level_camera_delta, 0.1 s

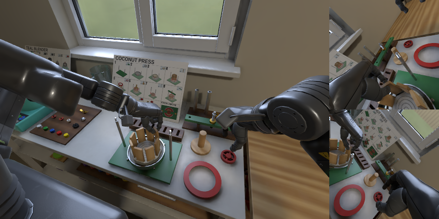R 165 330 262, 0 100 0, -10 0 100, 21, tips 15 22 124, 15 72 125, 6 43 74, -10 40 66, -21 39 60. L -50 418 389, 11 99 2, -88 10 -47, 0, tips 16 -36 124, 16 -56 126, 6 -44 67, -10 -41 59, -22 -40 53. Base. Camera 1288, -2 64 77, 100 4 0

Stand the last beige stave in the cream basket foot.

R500500500500500500501t500499500i500500500m500501500r500500499l500500499 L501504500500500500500t501493498i501507498m500500500r500500500l500500500 B500500500
